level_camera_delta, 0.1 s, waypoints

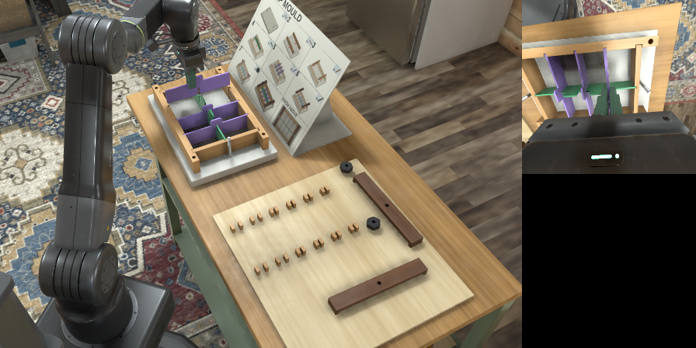R -194 956 1183, 0 100 0, -43 0 91, 3. Base. Camera 1084, 0 75 67, 100 1 0

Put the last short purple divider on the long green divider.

R500508500500500500497 B500499500
